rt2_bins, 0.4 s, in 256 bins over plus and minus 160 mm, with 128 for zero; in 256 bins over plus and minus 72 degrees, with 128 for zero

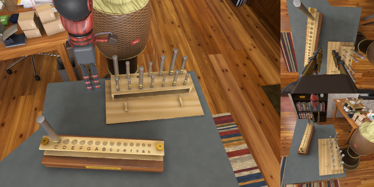R 569 -381 335, 0 -1 -100, -94 34 -1, 36. Camera 1012 -478 860, -49 32 -81, 52 85 2

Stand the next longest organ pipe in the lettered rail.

0 114 217 115 128 128 130 185
